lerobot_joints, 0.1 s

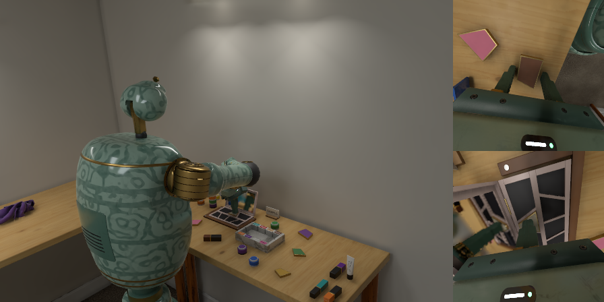R joints 83 -3 -98 56 -127 89 -54, 530 35 25, 3 0 -100, -100 0 -3, 0. L joints 57 48 -87 134 -163 108 138, 288 166 12, 0 -1 -100, -100 5 0, 52. Torso joints 314. Base. Camera -635 -1083 837, 68 67 -31, 68 -73 -7
{"right_j1.pos": 82.8, "right_j2.pos": -3.1, "right_j3.pos": -98.0, "right_j4.pos": 56.3, "right_j5.pos": -126.6, "right_j6.pos": 89.4, "right_j7.pos": -54.3, "right_grip.pos": 0, "left_j1.pos": 57.0, "left_j2.pos": 47.7, "left_j3.pos": -87.0, "left_j4.pos": 134.0, "left_j5.pos": -163.1, "left_j6.pos": 107.7, "left_j7.pos": 138.3, "left_grip.pos": 48, "t1.pos": 313.5, "forward.pos": 0.0, "left.pos": 0.0, "turn_left.pos": 0.0}

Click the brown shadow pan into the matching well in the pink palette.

{"right_j1.pos": 82.9, "right_j2.pos": -3.0, "right_j3.pos": -98.0, "right_j4.pos": 56.6, "right_j5.pos": -126.6, "right_j6.pos": 89.5, "right_j7.pos": -54.2, "right_grip.pos": 0, "left_j1.pos": 56.0, "left_j2.pos": 47.7, "left_j3.pos": -86.0, "left_j4.pos": 134.5, "left_j5.pos": -164.2, "left_j6.pos": 108.6, "left_j7.pos": 137.8, "left_grip.pos": 48, "t1.pos": 312.8, "forward.pos": 0.0, "left.pos": 0.0, "turn_left.pos": 0.0}
